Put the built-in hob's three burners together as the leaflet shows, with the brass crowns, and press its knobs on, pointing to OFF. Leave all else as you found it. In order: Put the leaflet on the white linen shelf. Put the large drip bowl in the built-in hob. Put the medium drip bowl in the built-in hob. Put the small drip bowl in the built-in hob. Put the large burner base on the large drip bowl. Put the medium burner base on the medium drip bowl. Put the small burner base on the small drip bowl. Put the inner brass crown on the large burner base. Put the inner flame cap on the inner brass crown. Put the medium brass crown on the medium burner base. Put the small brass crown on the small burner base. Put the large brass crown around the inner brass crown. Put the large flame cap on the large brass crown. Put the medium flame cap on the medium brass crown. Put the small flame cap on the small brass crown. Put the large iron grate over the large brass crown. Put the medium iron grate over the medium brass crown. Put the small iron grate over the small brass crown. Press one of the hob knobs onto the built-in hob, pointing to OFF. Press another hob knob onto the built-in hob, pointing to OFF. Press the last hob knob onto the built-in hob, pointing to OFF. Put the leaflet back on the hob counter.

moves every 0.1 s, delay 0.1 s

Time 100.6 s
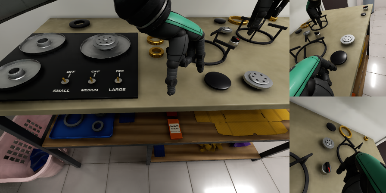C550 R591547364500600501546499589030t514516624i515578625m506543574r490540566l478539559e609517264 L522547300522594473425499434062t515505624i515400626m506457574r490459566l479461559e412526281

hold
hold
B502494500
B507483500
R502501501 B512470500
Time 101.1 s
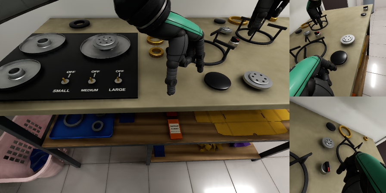C550 R591546364501600501546499589030t514516624i515578625m506543574r490540566l478539559e612517265 L522547300523594473425499434062t515505624i515400626m506457574r490459566l479461559e414526282

B516460499
B518451499
L501500500 B521445500
R500499499500500500500 B522442500
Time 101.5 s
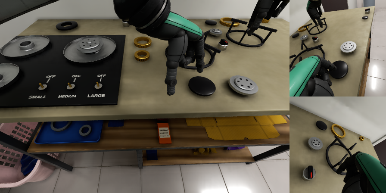C550 R591547364500600501546499589030t514516624i515578625m506543574r490540566l478539559e613517265 L522547300523594473425499434062t515505624i515400626m506457574r490459566l479461559e415526282

B523441499
B522442499
R500499500 B521447500
B518454500
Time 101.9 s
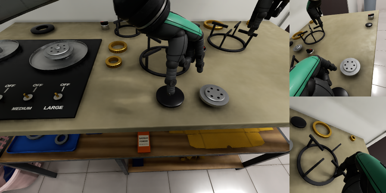C550 R591547364500600500546500589030t514516624i515578625m506543574r490540566l478539559e612516265 L522548300522594473425499434062t515505624i515400626m506457574r490459566l479461559e414526282

B514463499
B510474499
B505486500
hold
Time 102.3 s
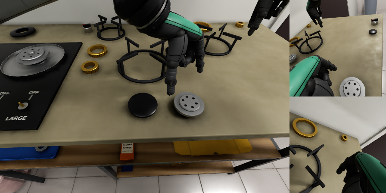C550 R590547364500600500546500589030t514516624i515578625m506543574r490540566l478539559e609516264 L522548300522594473425498434062t515505624i515400626m506457574r490459566l479461559e411526281

hold
hold
hold
hold
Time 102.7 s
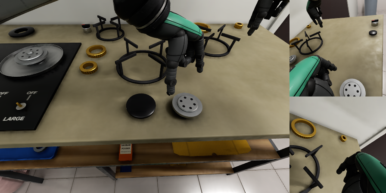C550 R591546364501600501546499589030t514516624i515578625m506543574r490540566l478539559e610517264 L522547300523594473425499434062t515505624i515400626m506457574r490459566l479461559e412526281

hold
hold
hold
hold
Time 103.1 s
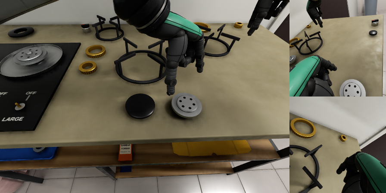C550 R591546364500600500546499589030t514516624i515578625m506543574r490540566l478539559e609517264 L522547300522594473425499434062t515505624i515400626m506457574r490459566l479461559e412526281

hold
L504510497
L508521494
L509532493
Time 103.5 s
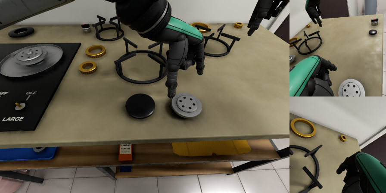C550 R591547364500600500546499589030t514516624i515578625m506543574r490540566l478539559e609517264 L524552299522594473425499434062t515505624i515400626m506457574r490459566l479461559e412528282

L509536493t500497500
L505534495t500495500i500502500
L502526498t500495500e498509499
L500514500t500495500i500502499
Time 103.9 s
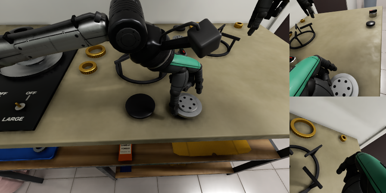C550 R591547364500600500546499589030t514516624i515578625m506543574r490540566l478539559e609516264 L526566297523594473425499434056t515501624i515403626m506457574r490459566l479461559e413533282

Lt500495500i500503499
Lt500495500i500504500
Lt500495500i500506500
Lt500495500i500506500
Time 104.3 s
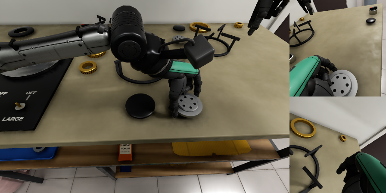C550 R591546364500600500546499589030t514516624i515578625m506543574r490540566l478539559e609516264 L526567297523594473425499434048t515496624i515408625m506457574r490459566l479461559e413534282

Lt500499500i500501500
Lt500492500i500507501m500500499r500500499
Lt501483500i501516501m500500497r500500497l500500498
Lt501476499i501523500
Lm500500497r499500497l501500497
Lt501477498i501523499m500500497r499500497
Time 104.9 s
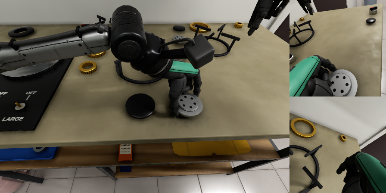C550 R591546364500600500546499589030t514516624i515578625m506543574r490540566l478539559e609516264 L526567297523594473425499434045t515493625i515409626m506457571r491459563l479461558e413534282

Lm500500497l501499497
Lm500500497r500500497
hold
Lm500500497r500499497l500500498
hold
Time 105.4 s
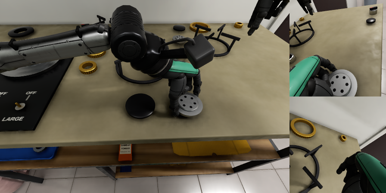C550 R591546364500600500546499589030t514516624i515578625m506543574r490540566l478539559e609516264 L526567297523594473425499434045t515493625i515409626m506457567r490459559l479460554e413534282

Lm500500497r500499498l500500498
hold
hold
L500497499m500499499r500499499l500499499
L500494500
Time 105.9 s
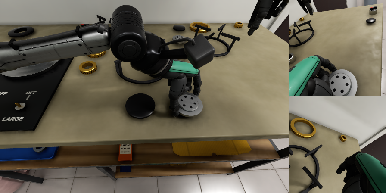C550 R591546364500600500546499589030t514516624i515578625m506543574r490540566l478539559e609516264 L526566297522594473425499434045t515493625i515409626m506456564r490458557l479460552e413533282

L500491500
L500489500
L500479499
L498468500
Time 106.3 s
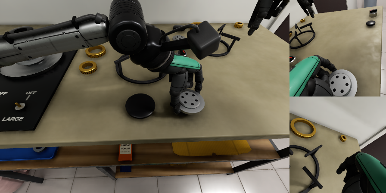C550 R591546364500600500546499589030t514516624i515578625m506543574r490540566l478539559e609516264 L526561297522594473425499434046t515493625i515409626m506456563r490458556l478459551e413531282

L491460502500498500500
L481458504500494500500
L466470508500489500500e475485486
L454486512500486500500e463493478
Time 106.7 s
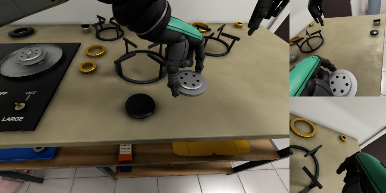C550 R591547364500600500546499589030t514516624i515578625m506543574r490540566l478539559e609516264 L518546299525594475431499428046t515493625i515409626m506456563r490458556l478459551e408525279

L447496514500484500500e460500473
L446499514500484500500e462502470
L447500514500484500500e466503469
L448499514500484501500e469501468
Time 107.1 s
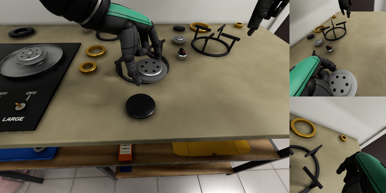C550 R591547364500600500546499589030t514516624i515578625m506543574r490540566l478539559e609517264 L496545306530594482450500413046t515493625i515409626m506456563r490458556l478459551e391526266

L447500514499484501500e472501467
L447499514499483501500
L447500514500483501500
L448499514500484500500
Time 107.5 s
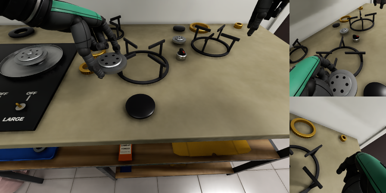C550 R591547364500600500546499589030t514516624i515578625m506543574r490540566l478539559e609517264 L473545313533594490474499404046t515493625i515409626m506456563r490458556l478459551e380526252

L447499514500484500500
L447499514500483501500
L448499514500483501500
L448499513500484501500
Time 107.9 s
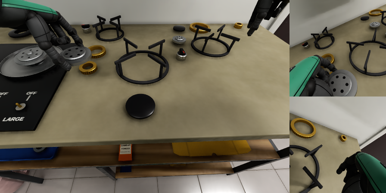C550 R591547364500600500546499589030t514516624i515578625m506543574r490540566l478539559e609517264 L448545320534594499501499400046t515493625i515409626m506456563r490458556l478459551e374528240

L448500513500484501500
L448499514500483501500
L448499514500483500500
L448499514500484500500
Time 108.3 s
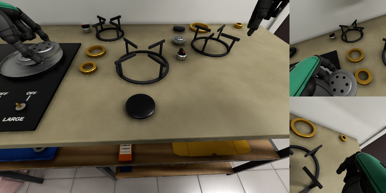C550 R591547364500600500546499589030t514516624i515578625m506543574r490540566l478539559e609517264 L428545326533594506523498403046t515493625i515409626m506456563r490458556l478459551e372528231

L448499513500484501500
L448499513500483501500
L448500514500483501500
L448500514501483501500
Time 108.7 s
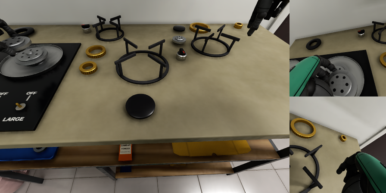C550 R591547364500600500546499589030t514516624i515578625m506543574r490540566l478539559e609517264 L405545333530594514546498411046t515493625i515409626m506456563r490458556l478459551e371528229

L448499514501483501500
L449499514500483500500
L449499514500484500500e500497507
L449499514500484501500
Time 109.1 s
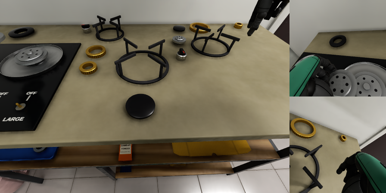C550 R591547364500600500546499589030t514516624i515578625m506543574r490540566l478539559e609517264 L383545339526594521566498425046t515493625i515409626m506456563r490458556l478459551e372528230

L448498514501483501500
L449500514500483501500
L449499514500483501500
L450499514500483501500
